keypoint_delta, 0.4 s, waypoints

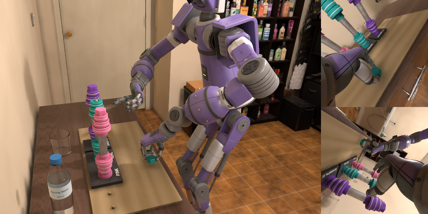R -148 500 1078, -69 15 -70, 71 0 -70, 67, tips 15 6 124, 21 88 126, 4 87 125, -13 88 122. L -18 633 895, 0 100 0, 99 0 -14, 14, tips 15 -26 124, 16 -67 125, 7 -44 68, -10 -40 60. Base. Camera 677, 1 42 91, 100 -3 0

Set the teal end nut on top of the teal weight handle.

R500500500504500497497500504t500500500i500500500m500500500r500499500 L475413512486500507514500493t502480494i502519494m500500496r500499497
